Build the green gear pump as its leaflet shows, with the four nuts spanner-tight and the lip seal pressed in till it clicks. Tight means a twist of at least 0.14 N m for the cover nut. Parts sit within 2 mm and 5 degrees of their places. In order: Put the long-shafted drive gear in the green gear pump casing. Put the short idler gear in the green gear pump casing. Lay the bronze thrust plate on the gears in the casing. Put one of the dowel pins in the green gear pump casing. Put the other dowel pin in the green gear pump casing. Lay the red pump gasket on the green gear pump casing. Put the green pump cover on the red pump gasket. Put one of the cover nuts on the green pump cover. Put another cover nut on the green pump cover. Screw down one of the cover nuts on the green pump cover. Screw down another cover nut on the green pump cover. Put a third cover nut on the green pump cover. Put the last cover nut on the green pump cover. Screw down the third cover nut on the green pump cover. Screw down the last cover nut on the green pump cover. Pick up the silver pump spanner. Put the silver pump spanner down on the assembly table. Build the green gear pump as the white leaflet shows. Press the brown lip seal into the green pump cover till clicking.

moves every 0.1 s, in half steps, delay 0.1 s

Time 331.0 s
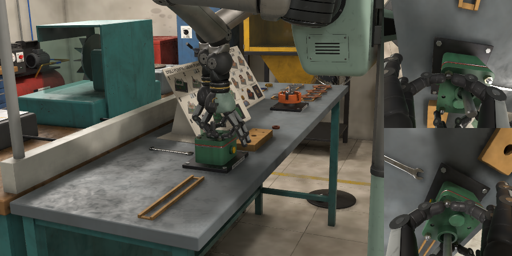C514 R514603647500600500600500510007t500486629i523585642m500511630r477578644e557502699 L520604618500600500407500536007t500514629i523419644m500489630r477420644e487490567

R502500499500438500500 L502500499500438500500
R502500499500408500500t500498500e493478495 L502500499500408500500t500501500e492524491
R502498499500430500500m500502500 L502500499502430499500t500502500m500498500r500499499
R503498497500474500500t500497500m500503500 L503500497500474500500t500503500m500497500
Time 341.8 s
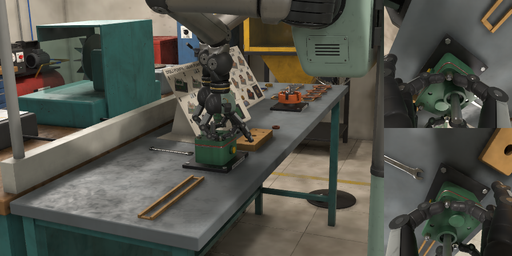C514 R514603647500600500600500510008t500485629i523579645m500511630r477578645e557503700 L520605618500600500401500486012t500517629i523412639m500487630r477411640e486495566

L502498499500478500500t500495500i500486490m500503500r500487489
L500498500500432500500t500497499m500503499r500487490e497514497
L500498500500416500500t500492497i500494496m500510495r500493495
L502498499500444500500t500496498i500503502m500505497r500503502
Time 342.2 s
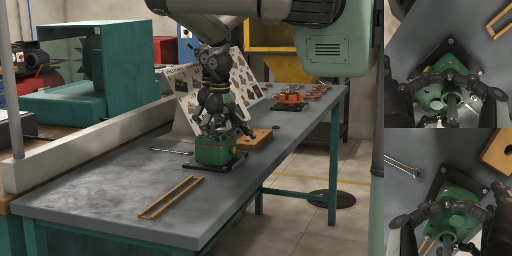C514 R514603647500600500599500510008t500485629i523578645m500511630r477578645e557503700 L520605619500600500407500463010t500516629i523401632m500488630r477402633e486496565

L503498497500490500500t500495498i500504503m500505498r500503502
L503498497500536500500t500495497i500504503m500506497r500503502
L503500497500566500500t500494497i500505504m500507496r500505503e504480507
L502500499500576500500t500493497i500506504m500509496r500506504
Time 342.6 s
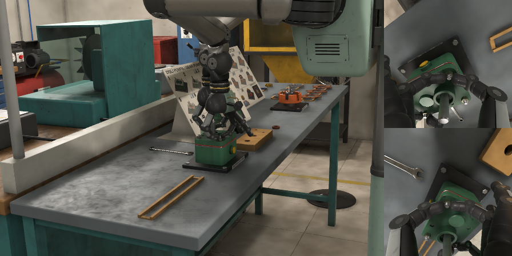C514 R514603647500600500599500510008t500485629i523578645m500511630r477578645e557503700 L520605618500600499412500452008t500515629i523404634m500489630r477403634e486498565

L502500499500562500500t500492496m500510495r500505504
L503500497500530500500i500504502r500504503
L502500499500508500500t500491495i500505503m500512493r500506504
Li500506504r500506503
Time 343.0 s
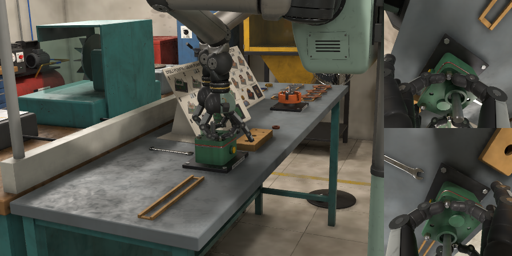C514 R514603647500600500599500510008t500485629i523578645m500511630r477578645e557502699 L520605618500600500400500493009t500515629i523410639m500489630r477409638e486494566

Li500506504m500513492r500506503
R502498499 Li500506503r500506503
Lr500506503
Li500503502
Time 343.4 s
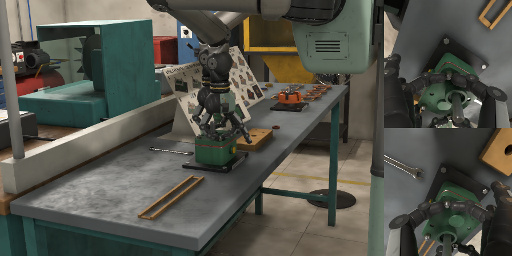C514 R514603647500600500599500510008t500485629i523578645m500511630r477578645e557502699 L520605618500600500400500493009t500515629i523417643m500489630r477417642e486494566

Li500503501r500503502
Rt500504498i500499500m500494497 Lt500494497i500502501m500509496r500501501
Rt500501499i500499500m500499499 Lt500499499i500500499m500502499r500499499
Rt500499500i500501500m500501500 Lt500501500i500498499m500499500
Ri500501500
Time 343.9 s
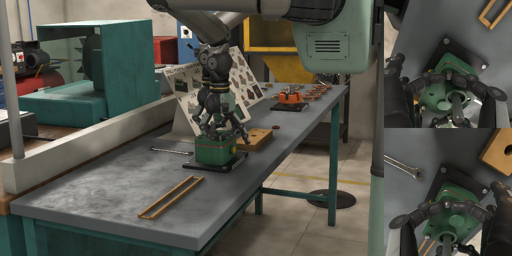C514 R514603647500600500599500510008t500485629i523577645m500511630r477578645e557502699 L520605618500600500400500493009t500515629i523421645m500489630r477421645e486494566

Rt500498500m500502500 Lt500502500m500498500
Rt500496500i500510495m500505500r500510495 Lm500498500r500499500
Rt500493500i500515491m500508500r500515491 Lt500505500m500496500
Ri500515491m500508500r500518488 Lt500506500i500491495m500493500r500491496
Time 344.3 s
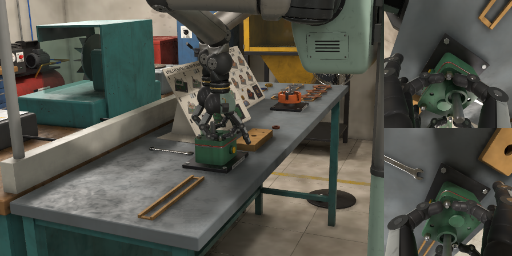C514 R514603647500600500600500510014t500483629i523584642m500515630r477583643e557502699 L520605619500600500400500493012t500517629i523419644m500487630r477419643e486494566

Ri500513491m500505500r500513491 Lt500504500i500486492r500487492
Ri500510493r500509493 Li500487492r500487491
Ri500506495r500506495 Li500488491r500488491
Ri500503497 Li500491493
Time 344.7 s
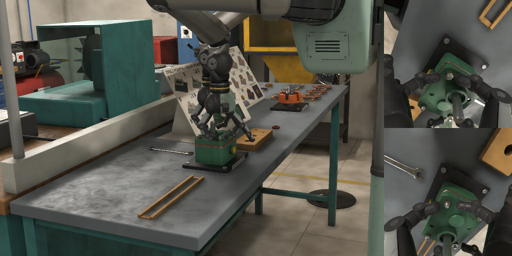C514 R514603647500600500600500510025t500478629i523600631m500521630r477599632e557502699 L520605618500600500400500493023t500521629i523406636m500480630r477406636e486494566

R502490499i500502498 L502488496r500494496
R500462497i500504496 L501460494i500497497r500496497
R488448502500490500500i500504496e495442494 L492440481i500499499
R459476516502466499500 L473454445i500499499
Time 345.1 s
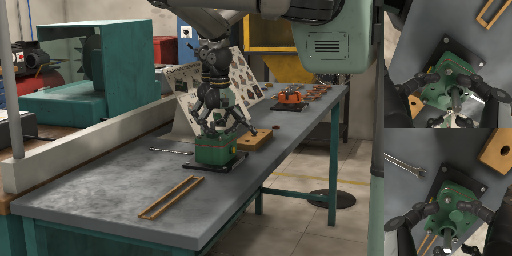C514 R514600647500600500600500510026t500477629i523599632m500521630r477602630e558500700 L520601618500600500400500493024t500522629i523399630m500480630r477398630e486492565

R430508528502444499500 L455474416r500499499
R417526531500434497500 L444484403r500498498
R417526534500432500500 L444484403
R419526537500432500500 L449484402e492480388
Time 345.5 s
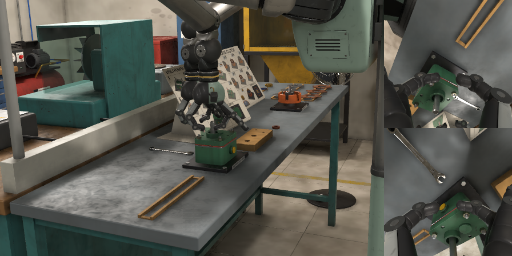C514 R499600654501600500586499551026t500477629i523599632m500521630r477602629e552494694 L509593600500600500400500493024t500522629i523398629m500480630r477399631e481486547

R425528535501434502500 L453484407
R430534531501438502500 L450482404r500497497
R442542527501448502500 L449482402
R466550515501468502500 L449484405e522494391
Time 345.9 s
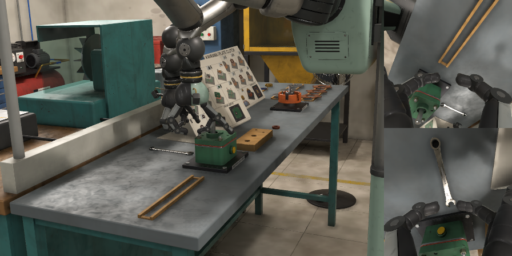C514 R482608661501600501553499585026t500477629i523599632m500521630r477602629e544497684 L498590579500600500400500493024t500522629i523398629m500480630r477399631e480482521

R486548509501486502500 L449484405e531496395
R500528503 L451484408e536502398
L450484407e541508402
L450482407e545512409
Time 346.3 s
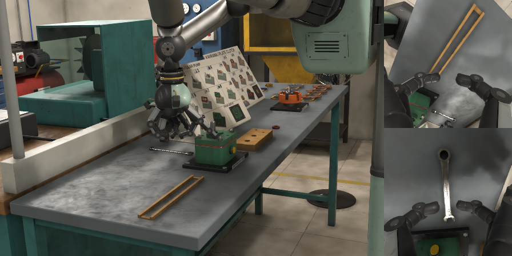C514 R478616663501600501544499590026t500477629i523599632m500521630r477602629e541503678 L486587558500600501400500493024t500522629i523398629m500480630r477399631e487482496

L449482405e546514421
L447482406
L454484419
L479492455
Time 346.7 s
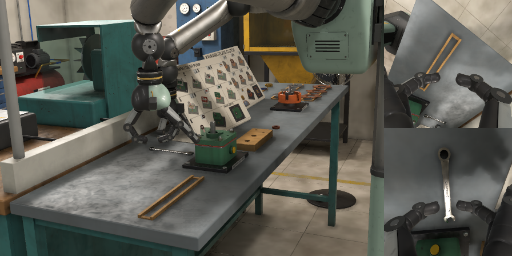C514 R478616662500600501544499590026t500477629i523599632m500521630r477602629e541503678 L475584538500600501400501493024t500522629i523398629m500480630r477399631e498485476

L496496488
hold
hold
hold
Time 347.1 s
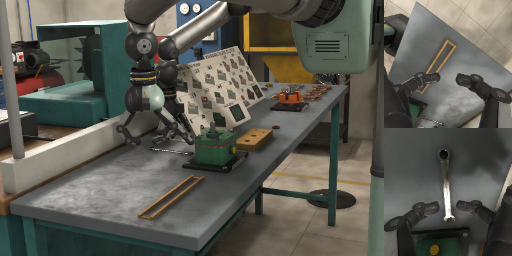C514 R478616663500600501544499590026t500477629i523599632m500521630r477602629e541503679 L473583534500600500400500493024t500522629i523398629m500480630r477399631e501487472

hold
hold
R504498502 L504498502
R505498503
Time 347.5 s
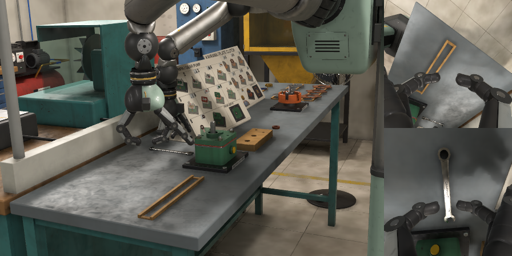C514 R478616662500600501544499590026t500477629i523599632m500521630r477602629e541503679 L473583534500600500400500493024t500522629i523398629m500480630r477399631e501487472

hold
hold
R502524499
R500548497
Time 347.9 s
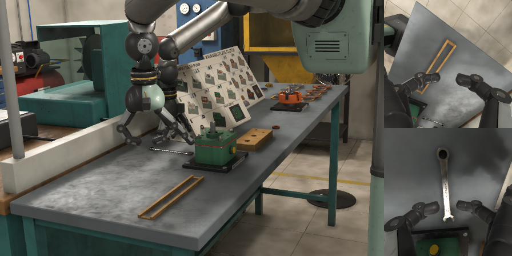C514 R479616663500600501545499590026t500477629i523599632m500521630r477602629e541503679 L473583534500600500400500493024t500522629i523398629m500480630r477399631e501487472

R503548497 L503498500
R502532499e497536487
R504516502
R504502502500500500500
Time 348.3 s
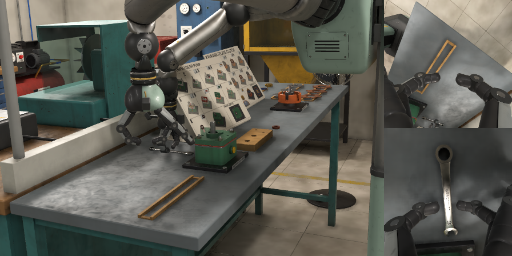C514 R478625662500600501545499590026t500477629i523599632m500521630r477602629e540511676 L473583534500600500400500493024t500522629i523398629m500480630r477399631e501487472

R504498502
hold
R503498500
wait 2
R503498503
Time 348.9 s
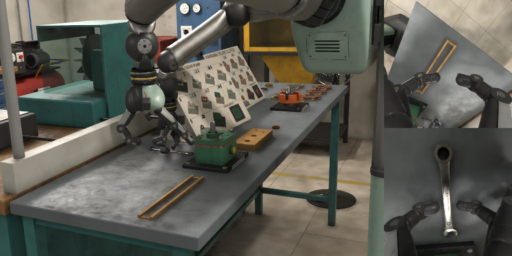C514 R478626662501600501544499590026t500477629i523599632m500521630r477602629e540511676 L473583534500600500400500493024t500522629i523398629m500480630r477399631e501487472

hold
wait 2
Rt500504500i500503497m500497500
R504498499500502500500t500505500m500495500
Rt500505500m500495500
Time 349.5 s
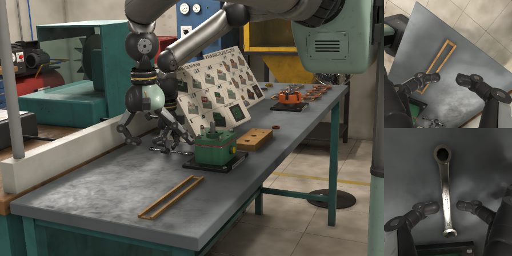C514 R478626663501600501544499590025t500478629i523599632m500520630r477602629e540511676 L473583534500600500400500493024t500522629i523398629m500480630r477399631e501487472

Rt500504500m500495500
Rt500503500i500504496m500495500
Rt500503500m500495500
Rt500503499m500495500
